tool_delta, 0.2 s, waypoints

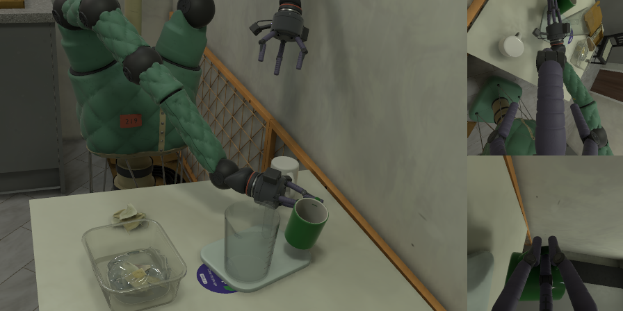R 255 758 1201, 90 4 -43, 32 -74 60, 13. L 159 534 1510, -15 79 -59, -2 -60 -80, 102. Camera 867, 4 47 88, 100 -8 0

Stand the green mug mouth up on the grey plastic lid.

R514477495500500485487 L500500500
